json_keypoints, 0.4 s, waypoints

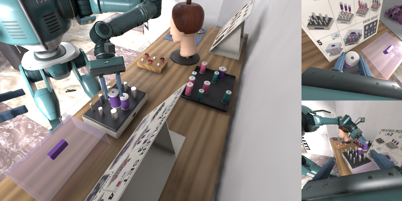R 424 -114 216, -6 99 -9, 98 8 21, 110. L 511 136 176, 68 -21 -71, -30 -95 0, 37. Base. Camera 897 32 550, -57 38 -73, 55 83 0
{"right": {"points": [431.7, -233.5, 225.9, 360.9, -119.3, 202.1, 487.6, -109.0, 229.0]}, "left": {"points": [429.8, 161.5, 260.6, 502.2, 108.8, 175.7, 519.5, 163.2, 175.9]}, "base": [0.0, 0.0, 0.000]}

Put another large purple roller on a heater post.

{"right": {"points": [431.6, -233.3, 226.1, 360.7, -119.1, 202.3, 487.4, -108.8, 229.2]}, "left": {"points": [428.0, 148.7, 258.0, 501.6, 98.9, 173.8, 516.6, 144.8, 173.7]}, "base": [0.0, -0.1, 0.000]}
